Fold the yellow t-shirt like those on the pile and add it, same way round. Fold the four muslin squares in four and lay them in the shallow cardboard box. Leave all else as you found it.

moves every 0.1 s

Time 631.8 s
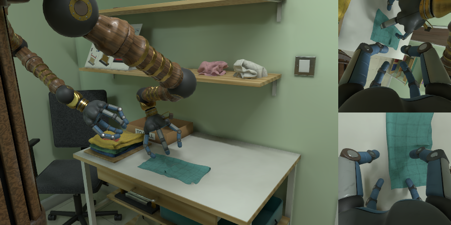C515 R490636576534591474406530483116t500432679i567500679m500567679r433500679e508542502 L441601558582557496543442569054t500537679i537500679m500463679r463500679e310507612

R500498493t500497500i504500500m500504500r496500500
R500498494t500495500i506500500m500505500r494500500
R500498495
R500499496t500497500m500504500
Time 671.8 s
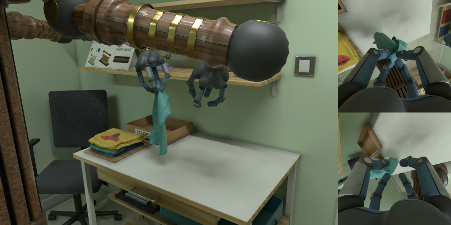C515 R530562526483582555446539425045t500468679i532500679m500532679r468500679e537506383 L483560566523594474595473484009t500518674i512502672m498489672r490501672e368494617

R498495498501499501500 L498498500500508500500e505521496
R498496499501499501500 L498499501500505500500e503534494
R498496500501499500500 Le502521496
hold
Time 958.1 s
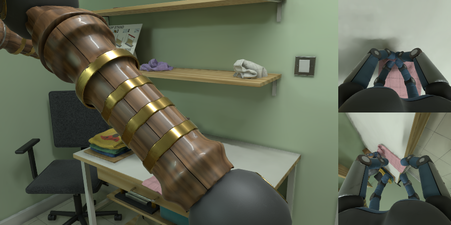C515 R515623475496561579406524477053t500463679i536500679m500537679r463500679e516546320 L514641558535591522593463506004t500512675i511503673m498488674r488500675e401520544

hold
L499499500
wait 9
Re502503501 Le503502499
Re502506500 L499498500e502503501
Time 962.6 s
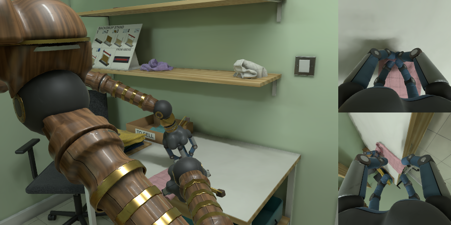C515 R508628478501559580407530480059t500461679i540500679m500540679r460500679e517585318 L514640558535591522593463506004t500512675i511503673m498488674r488500675e394535554

R482513508502503497500t500498500e494517510
R482513508502502496500t500497500i502500500m500502500r498500500e495515510
R482512508502502496500t500498500e495515511
R482512508502502497500t500498500i502500500m500502500r498500500e495515511
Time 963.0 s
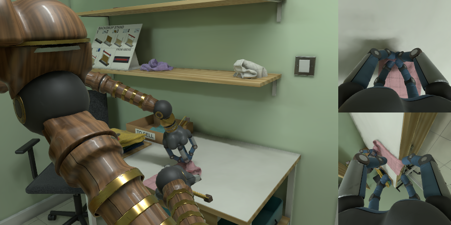C515 R501634482507557582408535484064t500458679i542500679m500542679r458500679e514592321 L514640558535591522593463506004t500512675i511503673m498488674r488500675e394535554

R482512508501502497500e495515512
R483512508501502496500t500498500i502500500m500502500r498500500e495515512
R484511507502502496500e498511512
R486510506e501508511
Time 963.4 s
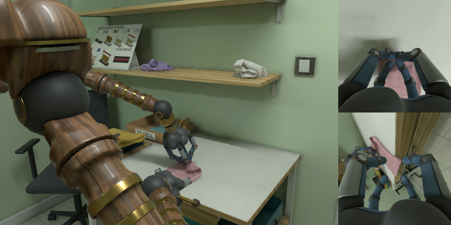C515 R494639485513554583409541488068t500456679i544500679m500544679r456500679e511598326 L514640558535591522593463506004t500512675i511503673m498488674r488500675e394535554

R489507504501501498500e502505510
R492504503e503503508
R495502501e502501505
Re502500503
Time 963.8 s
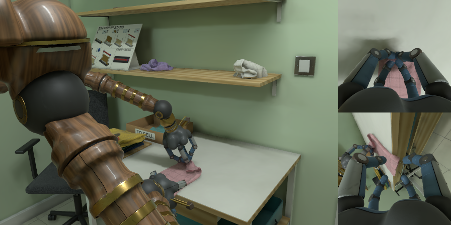C515 R491642487514553584410542489069t500455679i544500679m500544679r456500679e511600328 L514640558535591522593463506004t500512675i511503673m498488674r488500675e394535554

hold
hold
R499503502500501499500i501500500m500501500r499500500e502502506
R498506504500502498500t500499500i502500500m500502500r498500500e504503510
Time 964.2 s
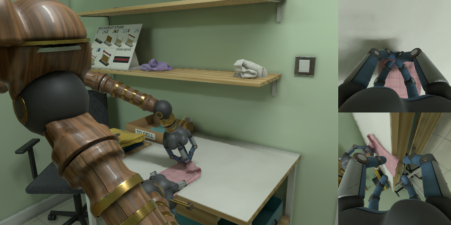C515 R491643487516553584410543490069t500455679i545500679m500545679r455500679e512600329 L514640558535591522593463506004t500512675i511503673m498488674r488500675e394535554

R497509507500502498500e506504514
R498511509499503498500t500498500e506506517
R499511510499503498500t500499500e501510517
R500509510500503498500t500499500i501500500m500501500r499500500e495513514
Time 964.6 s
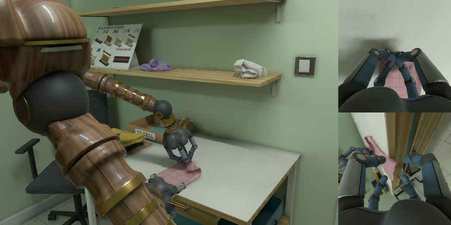C515 R491648491521553583411545493072t500454679i546500679m500546679r454500679e513603335 L514641558535591522593463506004t500512675i511503673m498488674r488500675e394535554

R500506510500503497500t500499500e492514513
R501505510500503497500
R502504511500503498500
R503502511
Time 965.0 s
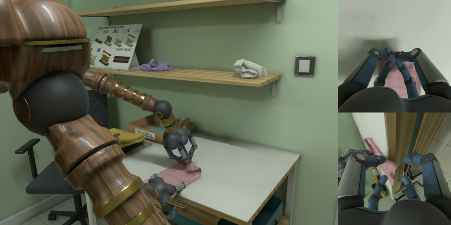C515 R492650496526552582412548497074t500453679i547500679m500547679r453500679e510608340 L514640558535591522593463506004t500512675i511503673m498488674r488500675e394535554

R503501511
R503500509
R503500507
R502499505t500502500i498500500m500498500r502500500
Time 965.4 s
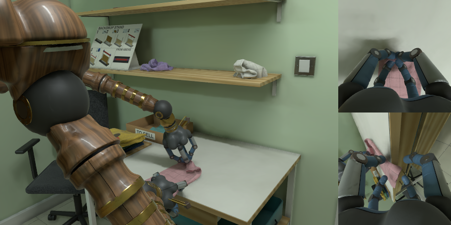C515 R494650500526552582412548497074t500453679i547500679m500547679r453500679e510610344 L514640558535591522593463506004t500512675i511503673m498488674r488500675e394535554

R500498502t500503500i495500499m500495499r505500499
R499497500t500502500i498500500m500498500r503500500
R499497499i498500499m500498499r502500499
R499497499t500507498i490500497m500490497r510500497
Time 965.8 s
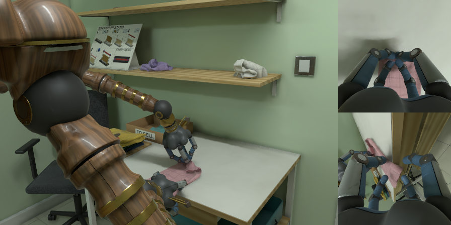C515 R494649500526552582412548497068t500456679i543500678m500543678r457500678e511610345 L514640558535591522593463506004t500512675i511503673m498488674r488500675e394535554

R499497499t500502500i498500500m500499500r502500500
R498497499t500504500i498500501m500498501r502500501
R498497499t500502501i499500502m500499502r501500502
R499497500t500504501i497500501m500497501r503500501
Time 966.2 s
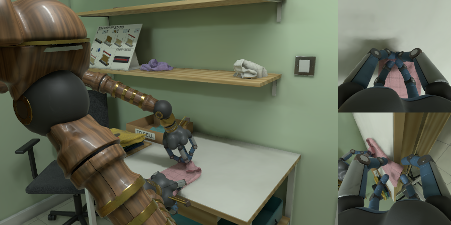C515 R494648500526552582412548497058t500461679i539500679m500539679r461500679e511609345 L514640558535591522593463506004t500512675i511503673m498488674r488500675e394535554

R499496500t500504500i495500500m500496500r505500500
Rt500505500i495500500m500495500r506500500
R498497499t500505500i495500500m500495500e498502501
R498497499t500505500i495500500m500495500r505500500
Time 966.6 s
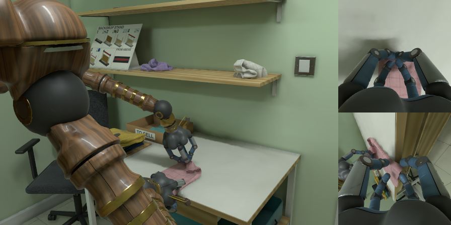C515 R493647500526552582412548497047t500467679i533500679m500534679r467500679e511609345 L514640558535591522593463506004t500512675i511503673m498488674r488500675e394535554

R498497499t500505500i495500500m500495500r504500500
R499497500t500507497i489500496m500490496r511500496
R499497500t500515493i477500489m500477489r523500489
R499497499t500522488i468500481m500468481r532500481
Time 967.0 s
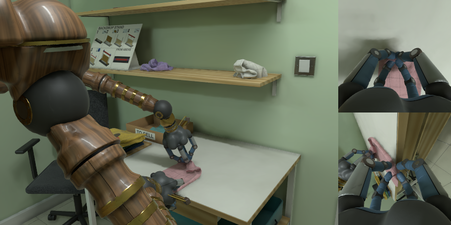C515 R493646500526552582412548497017t500480674i516500672m500517672r485500672e511609345 L514640558535591522593463506004t500512675i511503673m498488674r488500675e394535554

R499497500m500475485
Rt500510495i485501491m499485491r516501490
R499498500m499485491
R499497499t500510495i485501491
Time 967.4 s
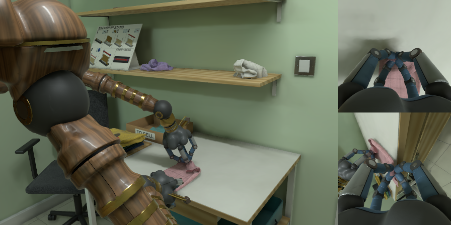C515 R493645500526552582412548497008t500485672i512500671m501512671r488499671e511609345 L514640558535591522593463506004t500512675i511503673m498488674r488500675e394535554

R499497499i484500490m499484490r517501490
R499498499t500511494m499483490
Ri483500489r518501489
Rt500512493m499482489
Ri482501489r519501488
Ri482501488
Rt500513493m499482488
Rt500513492i481501487m499481488
Rr520501487
Rt500513492
hold
Rt500514492
Ri480500487
Rm499480487
Rt500514491r521501486
hold
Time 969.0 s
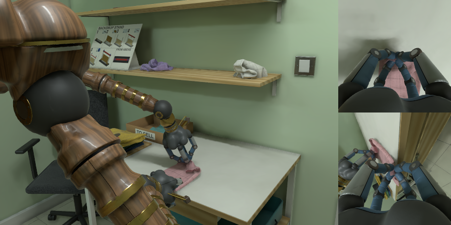C515 R493645500526552582412548497007t500485674i511500673m501512673r489499673e511609345 L514640558535591522593463506004t500512675i511503673m498488674r488500675e394535554

Ri479500486
Rt500515491m499479486
R498499498 L498499498
R497499497 L496499497
R496499495r522501485 L495499496
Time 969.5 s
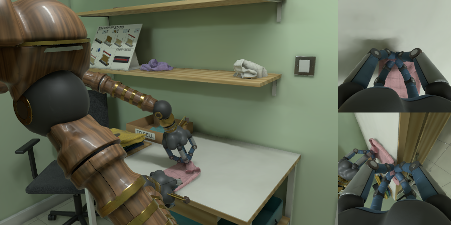C515 R493645499526552582412548497007t500485675i511500673m501512673r489499673e511609344 L513640557535591522593463506004t500512675i511503673m498488674r488500675e393535554

R495499493 L494499494
R495499492 L494499493
R495499493 L494499494
R496499494 L495499495
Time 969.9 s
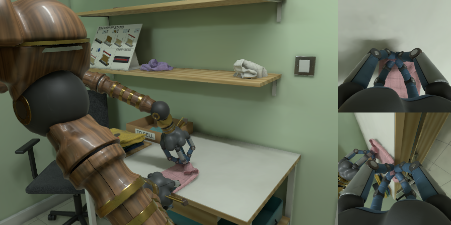C515 R491645496526552582412548497007t500485675i511500673m501512673r489499673e511608341 L511640555535591522593463506004t500512675i511503673m498488674r488500675e392535555

R496499494 L495499496
R497500495 L496499496
R497500497 L497499497
hold
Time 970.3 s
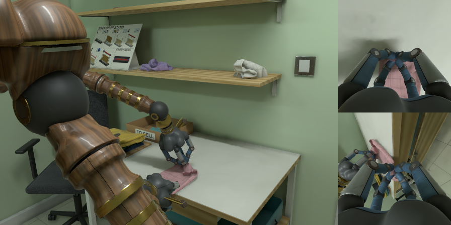C515 R490645494526552582412548497007t500485675i511500673m501512673r489499673e511607340 L510640553535591522593463506004t500512675i511503673m498488674r488500675e391535555

R498499499
Re497502501
hold
R499499500
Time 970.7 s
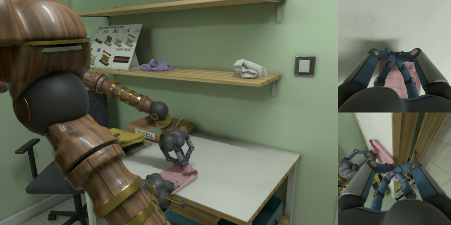C515 R490645494526552582412548497007t500485675i511500673m501512673r489499673e510608339 L510640553535591522593463506004t500512675i511503673m498488674r488500675e391535555

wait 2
Lt500486491i480497486m502522485r523500484
Lt500494497i490497495m502511494r512500493
Lt500507502i507497503m502494502r495500501
Lt500512504i514497505m502487504r488500504
L499498499t500512504i515497505m501486504r487500504
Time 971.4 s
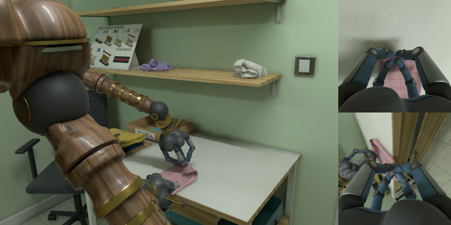C515 R490645494526552582412548497007t500485675i511500673m501512673r489499673e510608339 L510640553535591522593463506021t500521678i519501677m500480677r481500677e391535555

L499497499t500510502i513499503m500487503r488500503
L498497500t500504500i506500501m500494501r494500501
L498497500t500505500i505500500m500495500r494500500
L499494501
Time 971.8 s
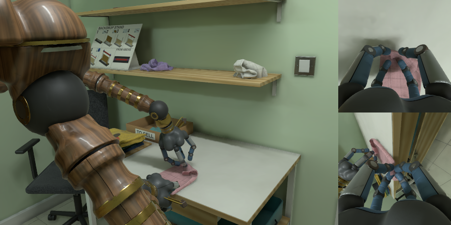C515 R490645494526552582412548497007t500485675i511500673m501512673r489499673e510608339 L510639553535591522593463506039t500529679i529500679m500471679r471500679e391534555

L499488504t500504500i504500500m500497500r496500500
L498481507t500503500i504500500m500496500r496500500e500487501
L496475508t500503500i504500500m500496500
L492473507t500504500i504500500m500496500r496500500
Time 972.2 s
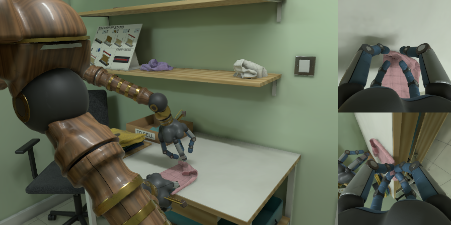C515 R490645494526552582412548497007t500485675i511500673m501512673r489499673e510607339 L509630556535591522593463506047t500533679i533500679m500467679r467500679e389528556

L487476506501501498500m500497500
L481478504501502495500t500503500i503500500m500497500r497500500
L474479501501502494500
L469481497501502494500t500502500i503500500m500497500r497500500
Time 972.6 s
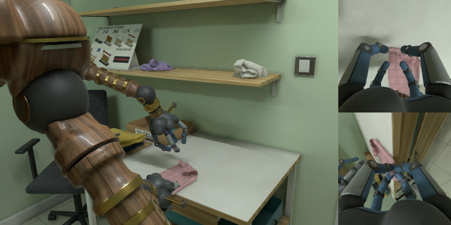C515 R490645494526552582412548497007t500485675i511500673m501512673r489499673e510607339 L500621557542588523590456502054t500537679i537500679m500463679r464500679e377523560

L467484493501502494500m500498500r498500500
L467487490501502494500t500502500i503500500m500497500r497500500
L470490486501502494500t500502500m500498500
L474494483502502494500t500503500i502500500m500498500r498500500
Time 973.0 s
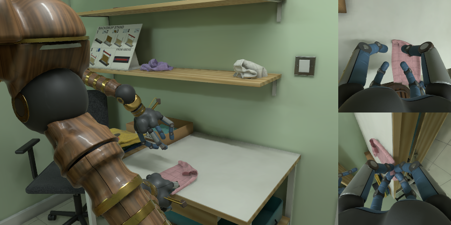C515 R490645494526552582412548497007t500485675i511500673m501512673r489499673e510607339 L487615552551583524585448499059t500539679i540500679m500461679r461500679e359521563

L478499480503502494500t500502500
L480502478503503493500t500502500i502500500m500498500r498500500
L480505476503503493500
L479506475504502493500t500502500i502500500m500498500r498500500
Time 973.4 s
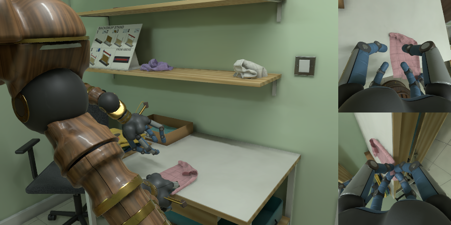C515 R490645494526552582412548497007t500485675i511500673m501512673r489499673e510607339 L478616542560576526579440492063t500542679i541500679m500459679r459500679e347529564

L479507474504502493500r498500500
L479508474504503493500t500502500i502500500m500498500r498500500
L479509475504503493500
L480510475504502494500t500502500i502500500m500498500r498500500
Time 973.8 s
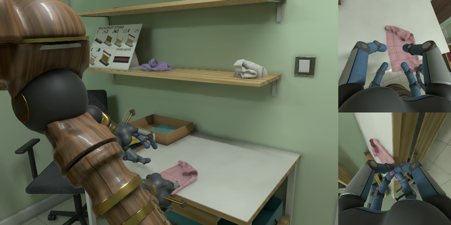C515 R490645494526552582412548497007t500485675i511500673m501512673r489499673e510607339 L469620531569567528572432485067t500544679i543500679m500457679r457500679e336543562

L481511476504502494500m500498500
L482512478504502494500
L484513479504501495500
L486515479504501496500i501500500r499500500e488532489
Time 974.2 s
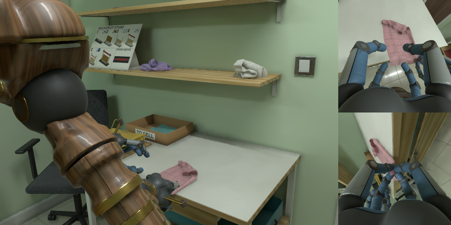C515 R490645494526552582412548497007t500485675i511500673m501512673r489499673e510607339 L463625521575559531566428479070t500545679i544500679m500455679r456500679e328557557

L488518478503501497500e491534487
L490521479503500497500e493533486
L491523479504500497500e495532485
L492524480504500497500
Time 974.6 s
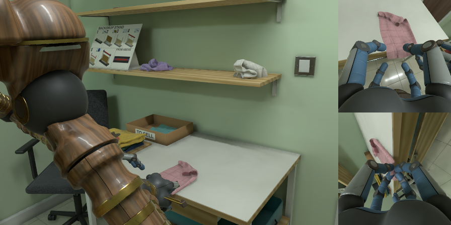C515 R490645494526552582412548497007t500485675i511500673m501512673r489499673e510607340 L459635512578554533562426475070t500545679i545500679m500455679r455500679e324572551

L493523483503500497500
L495519486502501498500t500501500m500499500
L497514489501501499500
L498508493501500499500
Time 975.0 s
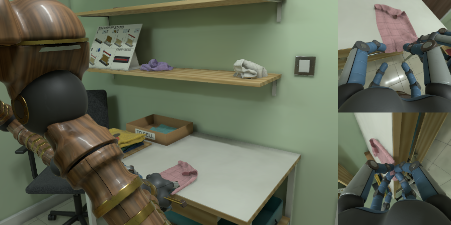C515 R490645494526552582412548497007t500485675i511500673m501512673r489499673e510608340 L457642506579550534560425472072t500546679i545500679m500454679r455500679e323581546

L499503497
hold
hold
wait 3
L500500500
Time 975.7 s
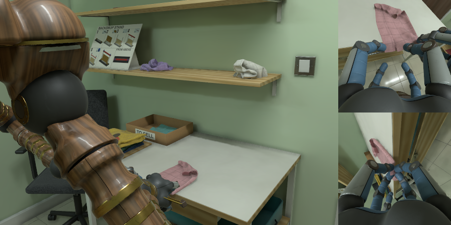C515 R490645494526552582412548497007t500485675i511500673m501512673r489499673e510608340 L457643506579550535560425472072t500546679i545500679m500454679r455500679e323582545

hold
hold
hold
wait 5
Rt500514491i480500487m499480487r520501486 L500496500
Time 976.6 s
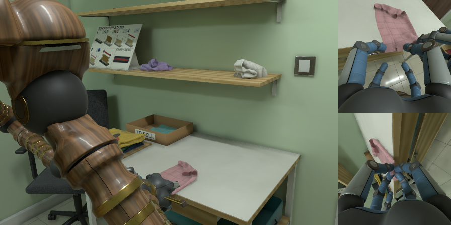C515 R490645494526552582412548497007t500485675i511500673m501512673r489499673e510608340 L457643506579550535560425472072t500546679i545500679m500454679r455500679e323582545

Rt500506496i491500494m499490494r510501494 L501492501t500499500m500501500
Rt500494502i508500503m499507503r493501503 L501491501e499497502
R500500499t500490504i514500506m499513506r486501506 L501491501r501500500
R499501499t500484504i520501506m499519506r480501506 L500491501t500496499i495500499m500505499r506500499
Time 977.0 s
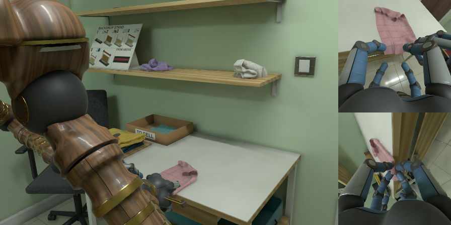C515 R490645494526552582412548497023t500477678i520500677m500520677r480500677e510607340 L458639507579550535560425472070t500545679i545500679m500455679r455500679e323581546

Rt500493502i510500503m500510503r489500503 L500492501t500498500i498500500m500502500r502500500
R500501500t500493501i509500501m500509501r491500501 L501492501t500497499i496500499m500504499r504500499
R500501500t500499500i502500500m500503500r498500500 L501492501t500499500i499500500m500501500r501500500
Rt500493500i507500500m500507500r493500500 L501492501t500498499i497500499m500503499r504500499
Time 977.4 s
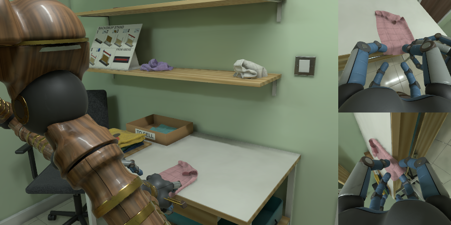C515 R490646494526552582412548497042t500469679i531500679m500531679r469500679e510608340 L458636508579550535560425472063t500542678i541500678m500459678r459500678e324579547

R499501499i506500500r494500500 L501491501t500495499i493500498m500507498r508500498
R500500497 L503492502501499502500t500500501i501500501m500499501r499500501
R501499494m500502500r498500500 L505494503501498504500t500501501i502500501m500498501r497500501
R501499492t500498500i502500500m500502500r498500500e505494495 L508493503502498506500
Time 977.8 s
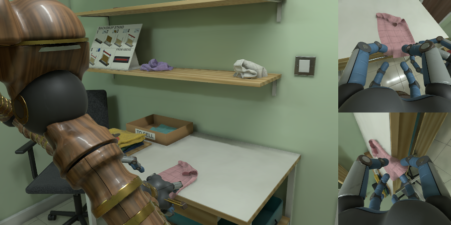C515 R491646492526552582412548497052t500464679i536500679m500536679r464500679e510607338 L460633509577553536563428472061t500541679i541500678m500460679r460500679e327577549

R500498490t500498500i502500500m500503500r498500500e509491496 L511491503503497508500r499500500
R501498490i502500500r498500500 L513491504503497509500
R501498490t500498500i502500500m500502500r498500500 L514492504503497510500
R501498490e506491495 L514493504503496510500t500497499i496500499m500504499r505500499e536499502
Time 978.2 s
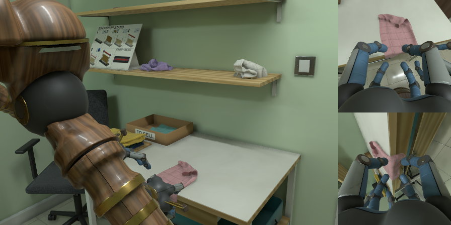C515 R491645488526552582412548497057t500461679i538500679m500538679r462500679e513603335 L466630511567562542574439472062t500541679i541500678m500459679r460500679e342574552

R501498491t500498500i502500500m500502500r498500500e509489497 L514494504503496509500t500499500i499500500m500501500r501500500
R500498493e507492497 L515496504502497507500t500497499i497500499m500504499r504500499
R501499493t500498500i502500500m500502500r498500500e503494496 L516498505501498505500t500501501i501500501m500499501r498500501
R501499493t500499500e501495495 L517499506501499502500
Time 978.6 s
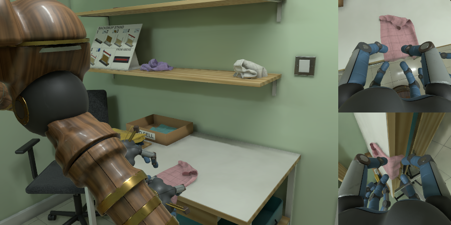C515 R492645485526552582412548497061t500459679i540500679m500540679r460500679e515600333 L473629514558567546581447474058t500539679i539500678m500461679r462500679e355574552

R500498494t500498500i502500500m500502500r498500500 L518500507
R500498494t500499500e506493498 L520501507m500499500r499500500
R500499494t500498500i502500500m500502500r498500500e510490499 L521500507
R500499495500499500500e507491498 L521501507
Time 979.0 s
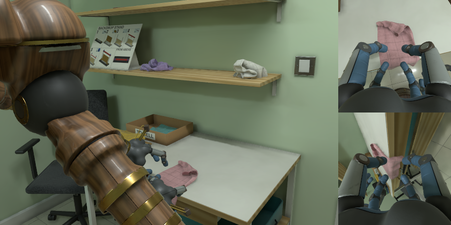C515 R493645482525552582412548497065t500457679i542500679m500542679r458500679e517596331 L482629517558567546581448474060t500540679i540500679m500460679r460500679e362574552

R500499495t500498500i502500500m500502500r498500500 L520501507
R500499495 L519501505
R500498495500500501500t500498500i502500500m500502500r498500500 L516502505
R501498496 L513503504
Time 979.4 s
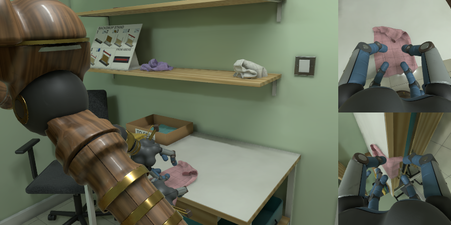C515 R493644480525552582412547496069t500455679i544500679m500544679r456500679e518594329 L491631520558567546581447474060t500540679i540500679m500460679r460500679e368573551

R502499497t500498500i502500500m500502500r498500500 L510505503
R502499498i502500500m500502500r498500500 L507509501
R502499498t500498500i502500500m500502500r497500500 L505512500
R501499498m500502500r498500500 L502511500
